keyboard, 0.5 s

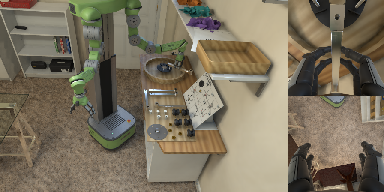R -343 1003 962, 0 100 0, 98 0 -19, 126, tips 18 -74 147, 18 74 147, -18 74 147, -18 -74 147. L 415 1080 1718, 0 100 0, 55 0 84, 19, tips 18 17 145, 18 -17 146, -18 -16 146, -18 17 146. Base. Camera 1978, 5 65 76, 100 -7 0

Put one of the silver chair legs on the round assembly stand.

L> f9 x15
